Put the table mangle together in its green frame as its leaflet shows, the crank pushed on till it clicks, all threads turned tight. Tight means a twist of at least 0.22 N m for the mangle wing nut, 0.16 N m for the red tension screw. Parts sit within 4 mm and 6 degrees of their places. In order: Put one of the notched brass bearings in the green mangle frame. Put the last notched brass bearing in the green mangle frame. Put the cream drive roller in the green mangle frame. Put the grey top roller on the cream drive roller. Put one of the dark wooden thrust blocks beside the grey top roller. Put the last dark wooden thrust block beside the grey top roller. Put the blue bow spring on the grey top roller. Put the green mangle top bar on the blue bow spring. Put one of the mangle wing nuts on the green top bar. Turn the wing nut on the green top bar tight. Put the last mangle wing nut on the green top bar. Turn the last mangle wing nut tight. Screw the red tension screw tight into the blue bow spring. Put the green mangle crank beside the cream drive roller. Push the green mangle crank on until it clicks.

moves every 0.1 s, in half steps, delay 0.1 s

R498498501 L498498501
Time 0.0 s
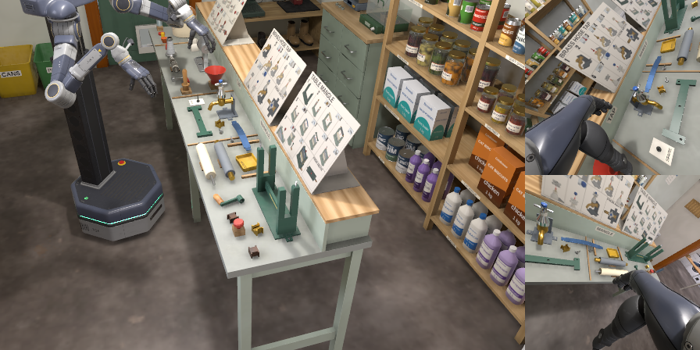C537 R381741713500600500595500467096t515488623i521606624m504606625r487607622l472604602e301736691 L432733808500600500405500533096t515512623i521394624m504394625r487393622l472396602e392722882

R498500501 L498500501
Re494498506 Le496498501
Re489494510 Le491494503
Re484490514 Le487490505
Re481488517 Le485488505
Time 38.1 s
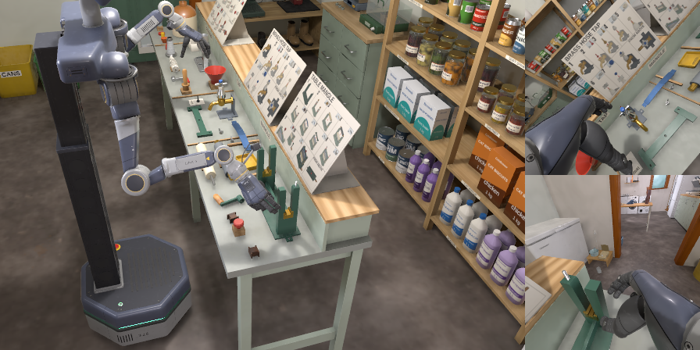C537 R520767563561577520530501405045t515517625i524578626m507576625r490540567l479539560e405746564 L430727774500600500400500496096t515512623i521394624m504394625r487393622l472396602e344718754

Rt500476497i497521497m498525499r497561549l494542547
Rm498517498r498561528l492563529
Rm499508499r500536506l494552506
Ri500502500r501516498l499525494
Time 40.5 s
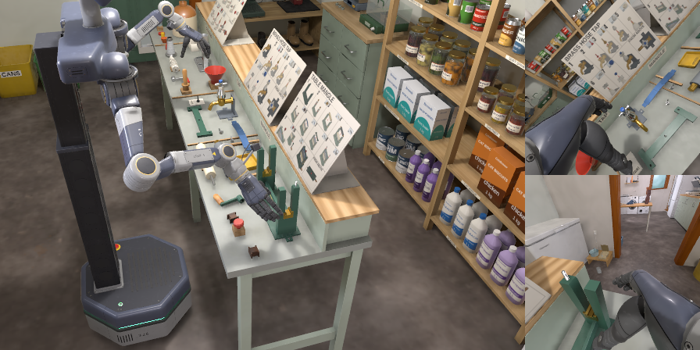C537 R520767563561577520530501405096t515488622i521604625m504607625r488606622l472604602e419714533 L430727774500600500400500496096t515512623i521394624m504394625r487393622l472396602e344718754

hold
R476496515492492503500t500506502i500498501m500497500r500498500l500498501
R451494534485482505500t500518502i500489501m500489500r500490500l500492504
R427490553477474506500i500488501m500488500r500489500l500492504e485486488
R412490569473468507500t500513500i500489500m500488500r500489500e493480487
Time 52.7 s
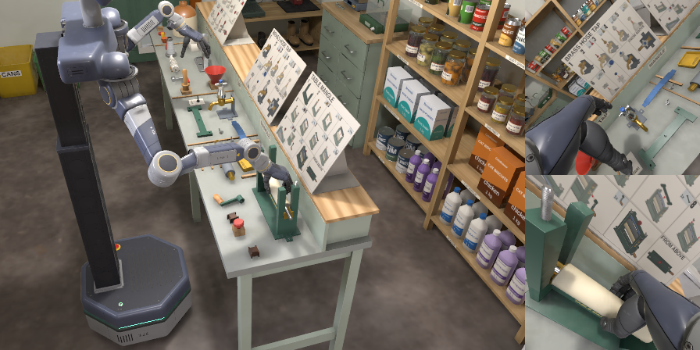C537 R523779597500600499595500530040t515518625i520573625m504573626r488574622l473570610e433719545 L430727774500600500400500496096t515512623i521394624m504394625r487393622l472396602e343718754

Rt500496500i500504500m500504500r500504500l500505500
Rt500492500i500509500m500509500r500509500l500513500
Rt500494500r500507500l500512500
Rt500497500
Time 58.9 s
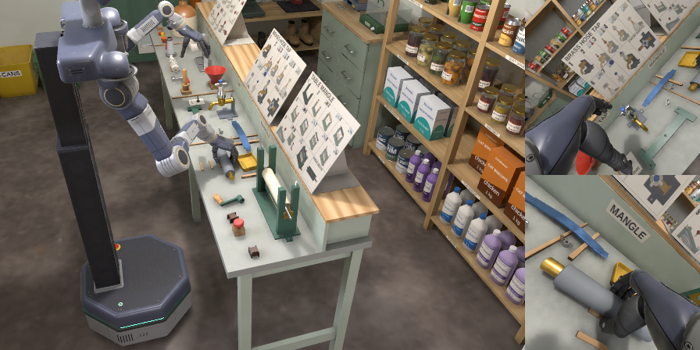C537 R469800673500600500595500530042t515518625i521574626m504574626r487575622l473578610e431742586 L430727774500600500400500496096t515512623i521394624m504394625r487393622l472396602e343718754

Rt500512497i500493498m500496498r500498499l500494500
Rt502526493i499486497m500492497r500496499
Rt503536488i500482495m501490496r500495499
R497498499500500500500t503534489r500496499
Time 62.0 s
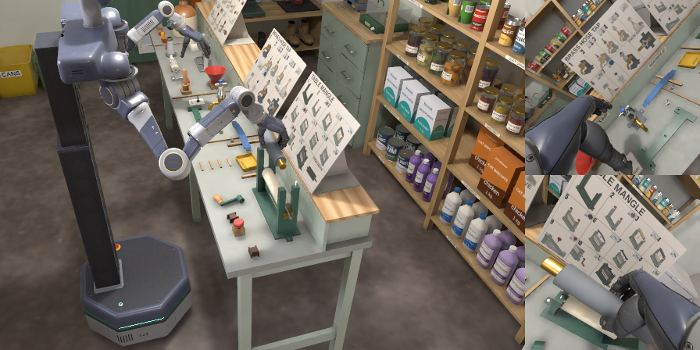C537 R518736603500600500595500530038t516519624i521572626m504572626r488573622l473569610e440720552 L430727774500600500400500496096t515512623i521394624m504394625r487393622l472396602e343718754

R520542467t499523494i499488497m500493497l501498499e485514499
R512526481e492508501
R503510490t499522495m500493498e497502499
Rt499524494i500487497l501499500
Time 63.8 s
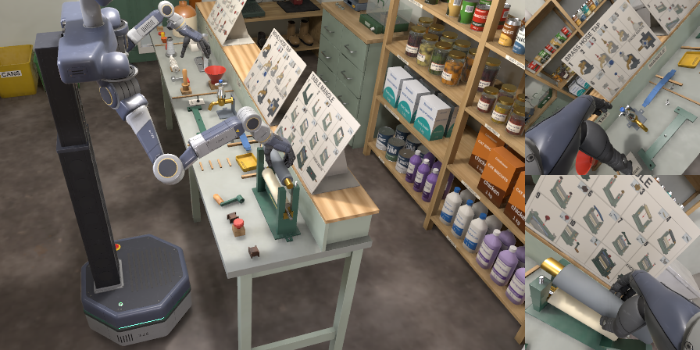C537 R523749598500600500595500531038t516519624i521572626m504572626r488573622l473569609e434725552 L430727774500600500400500496096t515512623i521394624m504394625r487393622l472396602e343718754

R496520499
R497528499
R497540499
R497538499
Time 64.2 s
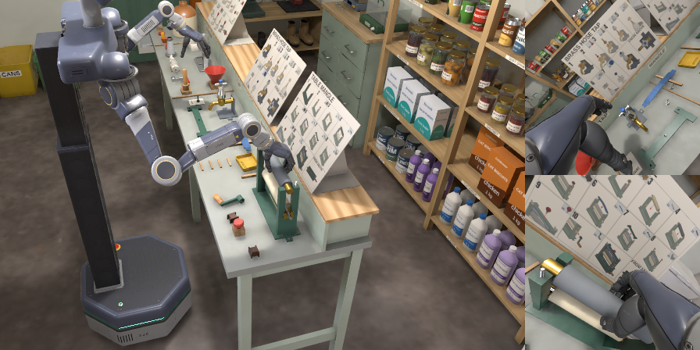C537 R523756597500600500595500531038t515519624i521572626m504572626r488573622l473570609e432728554 L430727774500600500400500496096t515512623i521394624m504394625r487393622l472396602e343718754

R497528499e494506502
R497518499e497502499
R496516499e497502503
R496514501
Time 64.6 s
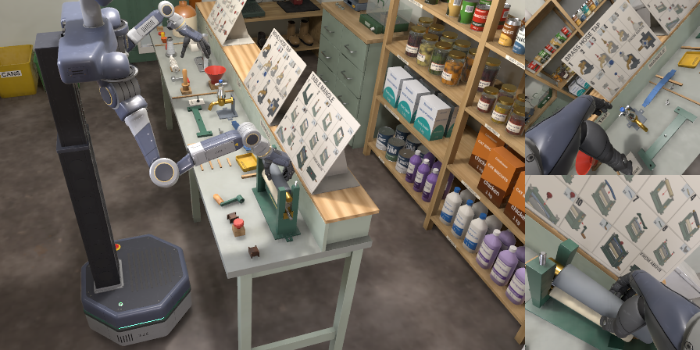C537 R523764597500600500595500531038t515519624i521572626m504572626r488573622l473570609e430731555 L430727774500600500400500496096t515512623i521394624m504394625r487393622l472396602e343718754

R498514501
R497506499
hold
hold
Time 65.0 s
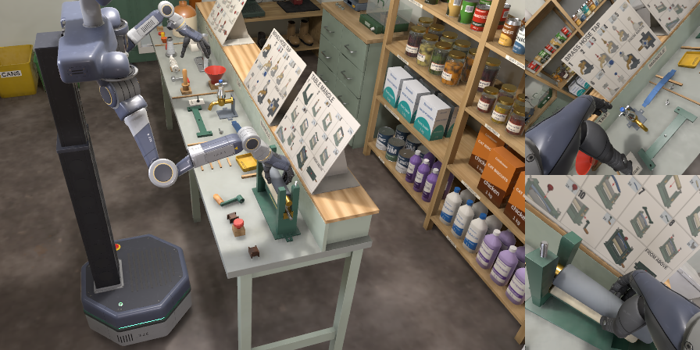C537 R523768597500600500595500531038t515519624i521572626m504572626r488573622l473570609e429732556 L430727774500600500400500496096t515512623i521394624m504394625r487393622l472396602e343718754

hold
R498498501t500518496i499491498m500495498l500499500
Rt500506499i500497499m500498499r500499500l500499500
Rt500499500i500501500m500501500r500501500l500501500
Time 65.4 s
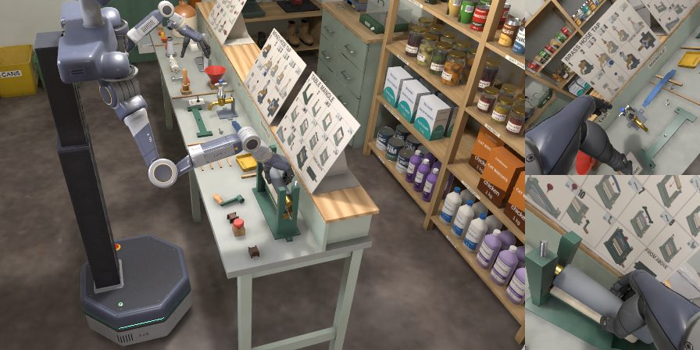C537 R523768597500600500595500531039t515518624i521572626m504572626r488573622l473570609e429732556 L430727774500600500400500496096t515512623i521394624m504394625r487393622l472396602e343718754

Rt500498500i500502500m500502500r500503500l500503500
Rt500497500i500503500m500503500r500504500l500504500
Rt500497500i500504500m500504500r500505500l500505500
Rt500492500i500509500m500510500r500509500l500513500
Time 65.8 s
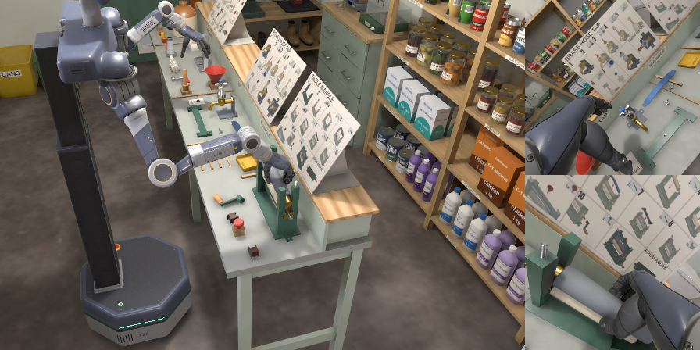C537 R523767598501600500595499531045t515515625i521575625m504575626r488576622l473573609e429732556 L430727774500600500400500496096t515512623i521394624m504394625r487393622l472396602e343718754

Rt500495500m500508500r500507500
hold
Rl500503500
hold
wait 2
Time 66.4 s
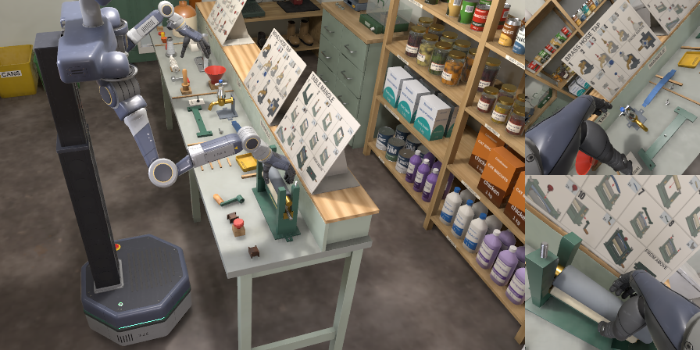C537 R523767598500600500595500531059t515510625i521583626m504584626r488584622l473586609e429732556 L430727774500600500400500496096t515512623i521394624m504394625r487393622l472396602e343718754

hold
hold
R499500496
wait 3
R497478499
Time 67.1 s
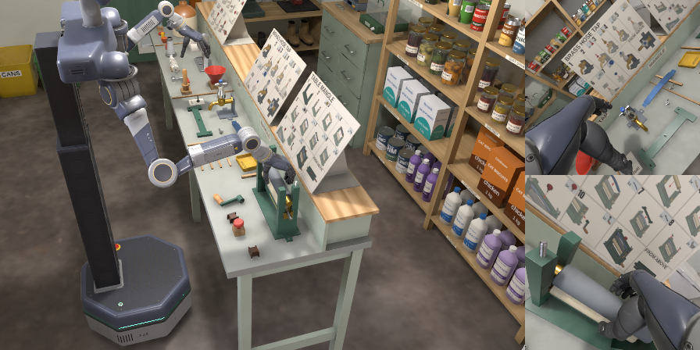C537 R523768597500600500595500531059t515510625i521583626m504584626r488584622l473586609e429732556 L430727774500600500400500496096t515512623i521394624m504394625r487393622l472396602e343718754

R497458499
R497446499
R497444499
R499454498
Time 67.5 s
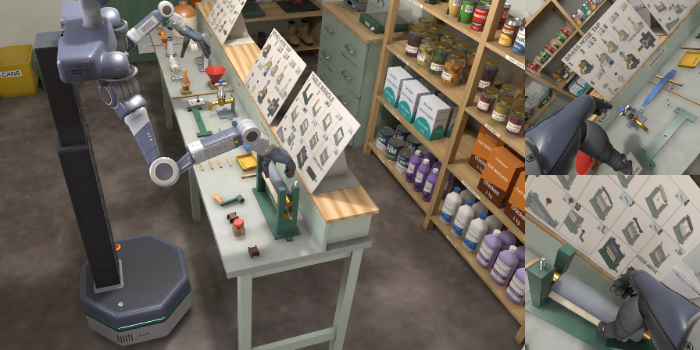C537 R523759597500600500595499531059t515510625i521583626m504584626r488584622l473586609e431730554 L430727774500600500400500496096t515512623i521394624m504394625r487393622l472396602e343718754

R500466500
R500480500
R497494499
hold
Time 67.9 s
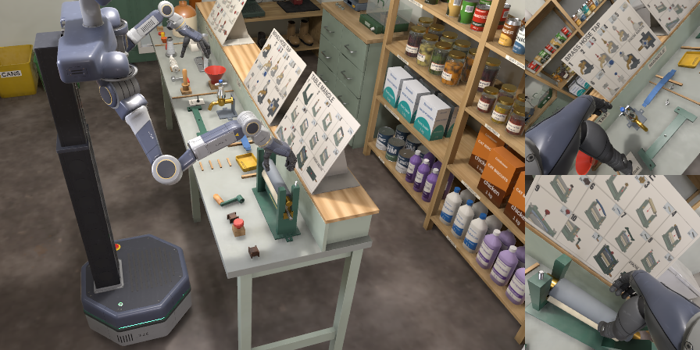C537 R523753597500600500595500531059t515510625i521583626m504584626r488584622l473586609e433727553 L430727774500600500400500496096t515512623i521394624m504394625r487393622l472396602e343718754

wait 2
Rt500498501i500503501m500501500r500499500
Rt500491501i501511501m501507500r500485495l500494500
Rt500484500i502518500m501515501r501464479l504469493
Rt500482498i503517498m502519500r502459455l506454472
Rt500487497i502511497m502516499r502474452l505463454
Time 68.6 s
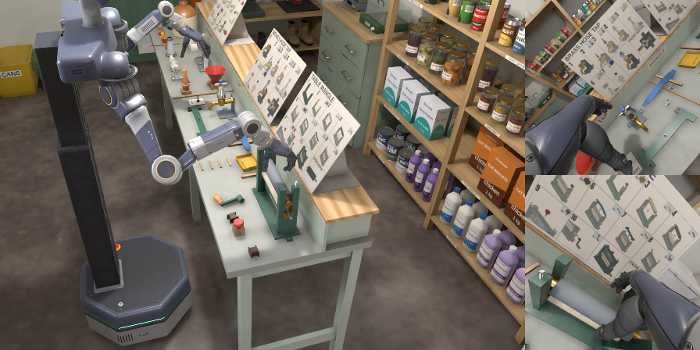C537 R523753597500600500595500531084t515497625i522599626m505594627r489556609l476565607e433727553 L430727774500600500400500496096t515512623i521394624m504394625r487393622l472396602e343718754

Rr501492471l502484462
hold
Rr500500498
Rr500500498l501500498
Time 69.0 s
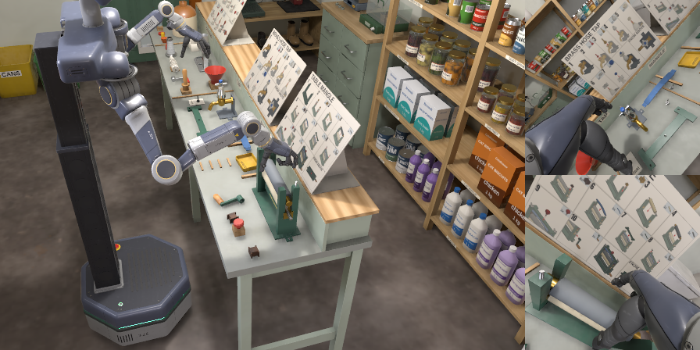C537 R523753597500600500595500531096t515488623i523602626m506607625r490540569l479538563e433727553 L430727774500600500400500496096t515512623i521394624m504394625r487393622l472396602e343718754

Rt500502501i500502500m500499500r500501496l500501496
R487500488t500515502i500493500m500491500e492498490
R468502469500498500500t500517502i500490500m500488500
R449504446i500489500m500488500
R436506427t500509500i500490500m500488500
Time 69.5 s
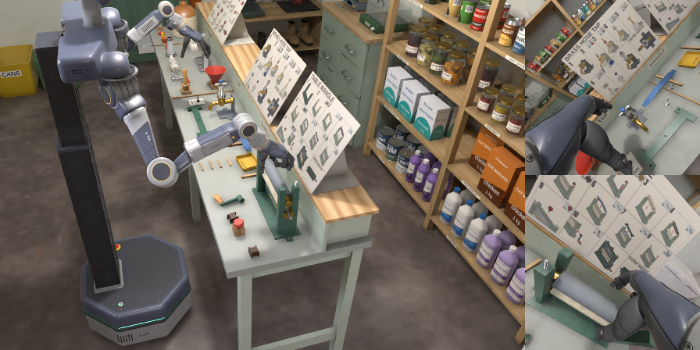C537 R519753593500600500595500532078t515502625i523594626m506597625r490540566l478539560e430728551 L430727774500600500400500496096t515512623i521394624m504394625r487393622l472396602e343718754

R433510411t500510500i500489500m500488500
R435516404t500511500i500490500m500488500e423520485
R444526401499498503500t500510500i500490500m500488500
R454536399t500502500i500499500m500498500
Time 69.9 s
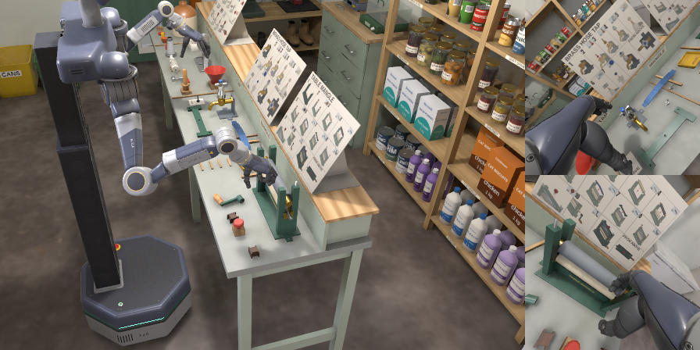C537 R505756573501600500595499532053t515514625i523581626m506582625r490540566l478539560e412734548 L430727774500600500400500496096t515512623i521394624m504394625r487393622l472396602e343718754

R468548401t501515497i500492499m500492498r500500498l501500498
R480562405500498500500t500500499i500498499m500498499r500499500l501500500
R492576418t500513498i500491499m500491499r500500499l500500499
R505588430t499495501i500501500m500500501r500500501l500500501e499500498
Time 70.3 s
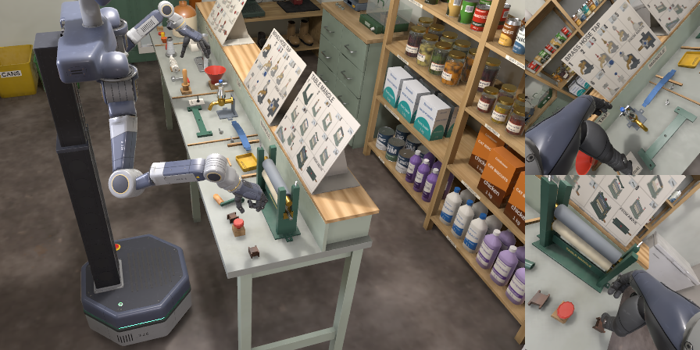C537 R499768552500600500594500533038t516522624i523575625m506575624r490540565l479539559e402737548 L430727774500600500400500496096t515512623i521394624m504394625r487393622l472396602e344718754

R513586447
R516578461
R515562476
R511544483
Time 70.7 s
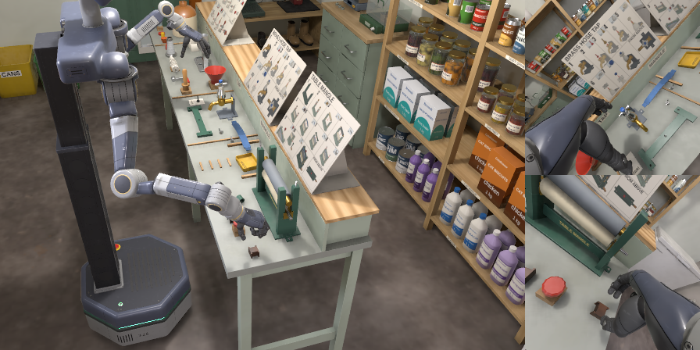C537 R502787542500600500594500534041t515519624i523575625m506575625r490540566l479539560e403737549 L430727774500600500400500496096t515512623i521394624m504394625r487393622l472396602e344718754

R506524492
R501508496
hold
hold
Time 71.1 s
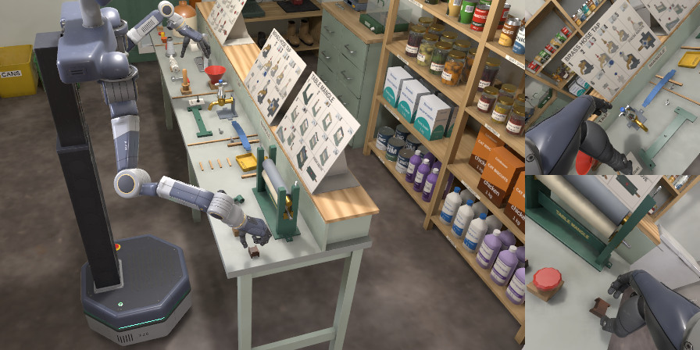C537 R503792540500600500594500533041t515519624i523575625m506575625r490540566l479539560e405737549 L430727774500600500400500496096t515512623i521394624m504394625r487393622l472396602e344718754

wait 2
R499520503500498500500
R499540503
R500540500
R499528498
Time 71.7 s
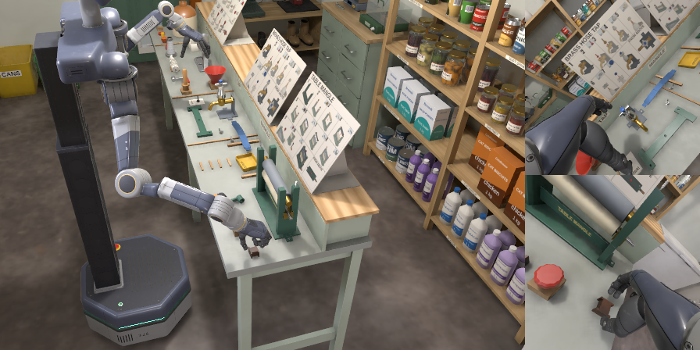C537 R503796540500600500594500534041t515519624i523575625m506575625r490540566l479539560e406738550 L430727774500600500400500496096t515512623i521394624m504394625r487393622l472396602e344718754

R497516499500500500500
hold
hold
Rt500505500i500497500m500496500
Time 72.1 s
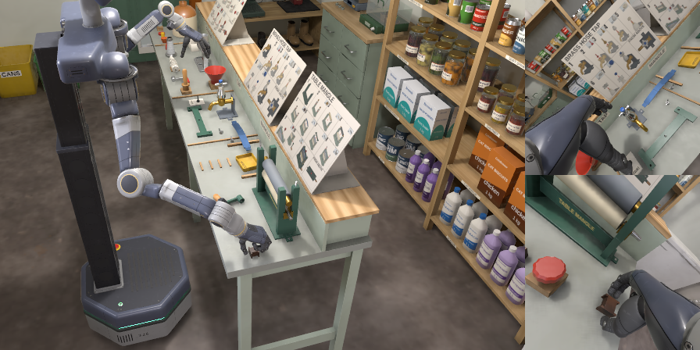C537 R503800540500600500594500534041t515519624i523575625m506575625r490540566l479539560e407738551 L430727774500600500400500496096t515512623i521394624m504394625r487393622l472396602e344718754

Rt500513500i500489500m500488500
hold
Rt500510500i500489500m500490500
Rt501503499i500501500m500499499
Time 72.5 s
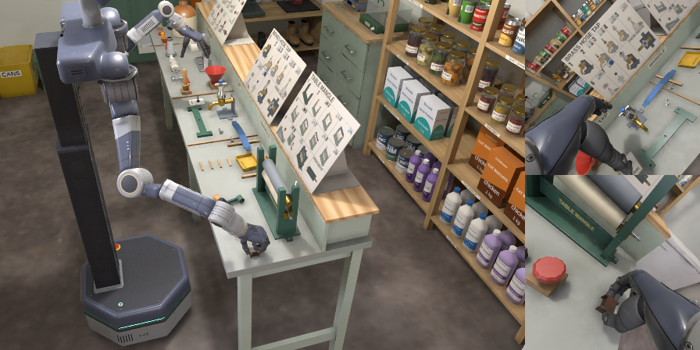C537 R503800540500600500594500534026t515526625i524567625m507567626r490540566l479539560e407738551 L430727774500600500400500496096t515512623i521394624m504394625r487393622l472396602e344718754

Rt501509497i500499499m500497498r500500498l500500498
Rt502515495i499497498m499495497r500500497l501500497
Ri499494498m499493497
Rt501514496i499492498m499492497r500500497l501501497
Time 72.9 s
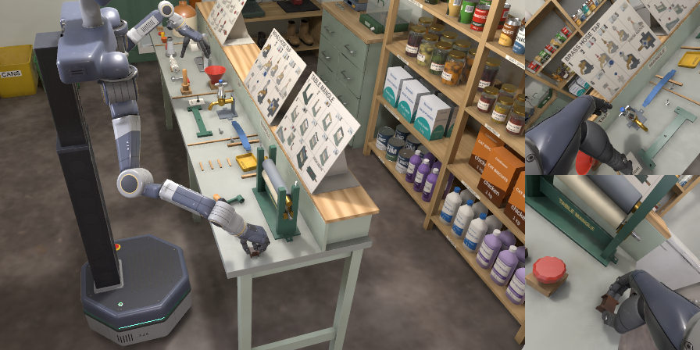C537 R503800540500600500594500534025t515528624i524568625m506567625r490540564l479539557e407738551 L430727774500600500400500496096t515512623i521394624m504394625r487393622l472396602e344718754

Rr500500497
Rl500500498
Rr500500497l500500498
hold
R500494500t500514496r500501497l500501498
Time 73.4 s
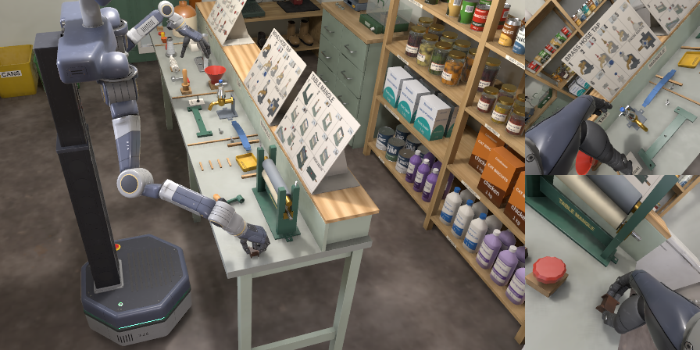C537 R503800540500600500594500534024t515528624i523568625m506567625r490540560l479540554e407738551 L430727774500600500400500496096t515512623i521394624m504394625r487393622l472396602e344718754

R500470500500502500500
R501440502500506500500e488492485
R508414510500518500500r500501499l500501498
R517396517500534500500
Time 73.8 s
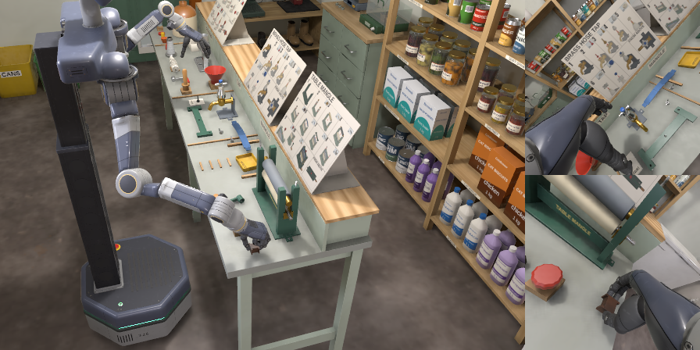C537 R504794540500600500595500532024t515528624i523568625m506567625r490541557l478541552e406737549 L430727774500600500400500496096t515512623i521394624m504394625r487393622l472396602e344718754

R524384526500546500500
R530380530500552500500r499501499
R535380534500558500500e549476487
R538384537500562500500e569464486
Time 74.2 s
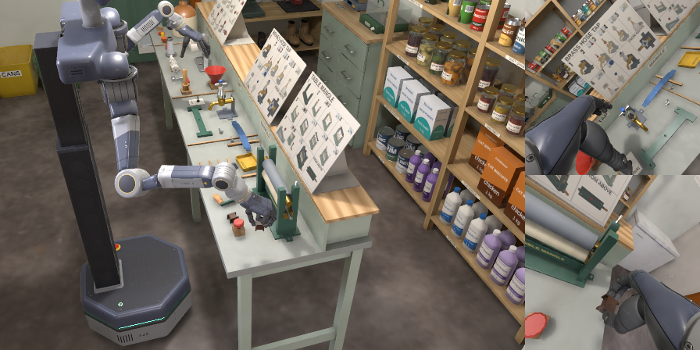C537 R509769545500600500600500501024t515528624i523568625m506567625r490542557l478541551e408736548 L430727774500600500400500496096t515512623i521394624m504394625r487393622l472396602e344718754

R542396541500564500500e587458495
R544410542500566500500e599454506
R544430542500566500500e602452519
R542448542500566500500e599452533
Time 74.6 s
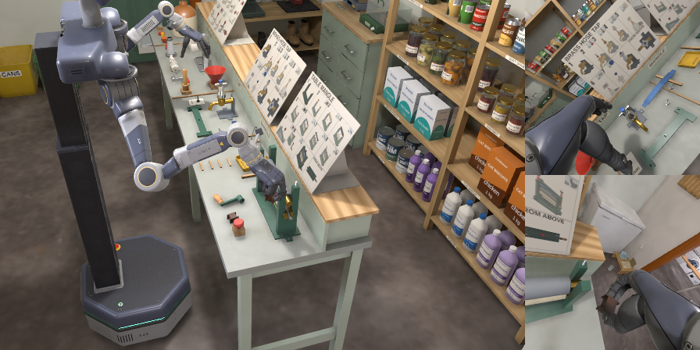C537 R518746554500600499589500454024t515528624i523568625m506567625r490542556l478542551e425727547 L430727774500600500400500496096t515512623i521394624m504394625r487393622l472396602e344718754

R540470541500566500500e591456547
R538490537500564500500e579462557
R532510531500556500500e563470559
R524522526499546498500e548478551
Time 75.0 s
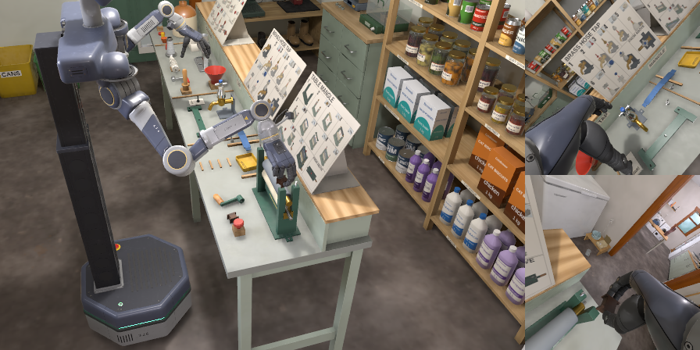C537 R528739563500600500556500417024t515528624i523568625m506567625r490542556l478542551e445718557 L430727774500600500400500496096t515512623i521394624m504394625r487393622l472396602e343718754

R517522517499534498500
R510516509500524500500
R503508503
hold
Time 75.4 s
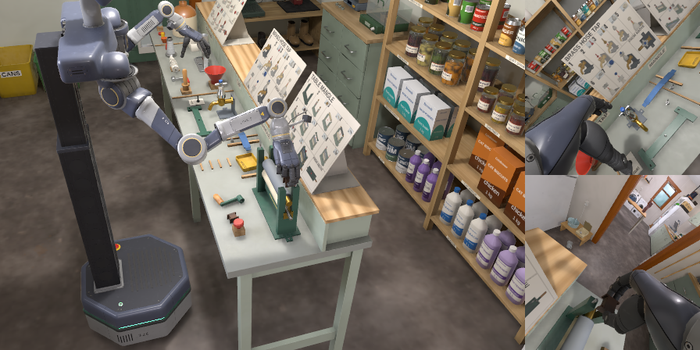C537 R532744568500600500531500405024t515528624i523568625m506567625r490542556l478542551e453714566 L430727774500600500400500496096t515512623i521394624m504394625r487393622l472396602e343718754

hold
R497500499
R496504499499498496500
R496508499498496494500
R495510498501496496500
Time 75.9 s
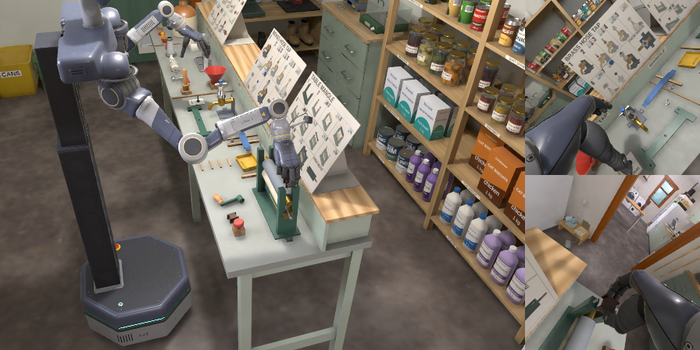C537 R532744568501600499531499405024t515528624i523568625m506567625r490542556l478542551e453715566 L430727774500600500400500496096t515512623i521394624m504394625r487393622l472396602e343718754

R497510497
R497510499
R498510501
R498510501
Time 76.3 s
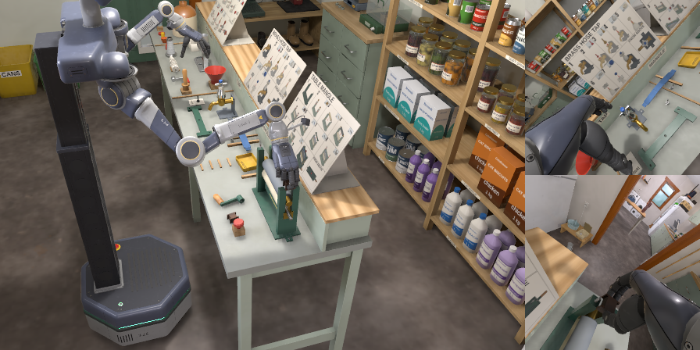C537 R532747568503600499532499405024t515528624i523568625m506567625r490542556l478542551e451717565 L430727774500600500400500496096t515512623i521394624m504394625r487393622l472396602e343718754

R497508499
hold
hold
hold
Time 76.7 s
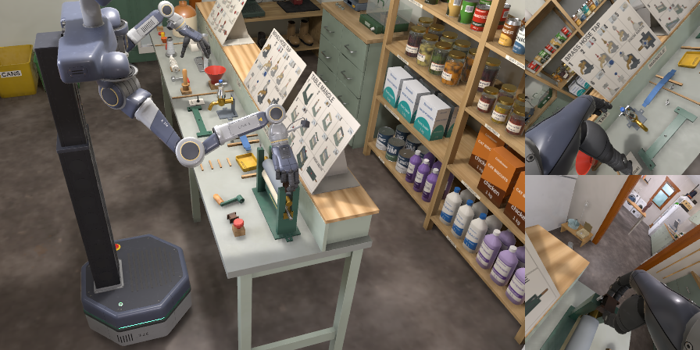C537 R532749568503600499532499405024t515528624i523568625m506567625r490542556l478542551e450718565 L430727774500600500400500496096t515512623i521394624m504394625r487393622l472396602e343718754

R499516498498500501500
R500532500
R498538501498500501500
R497536499
